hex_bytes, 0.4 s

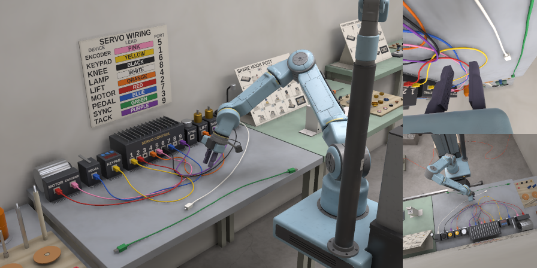R 6 814 1516, -38 90 -22, 51 1 -86, 25. Base. Camera 1705, -1 41 91, 100 3 0

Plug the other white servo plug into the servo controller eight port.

4A1B3F9D66BB82354FA7C800800800
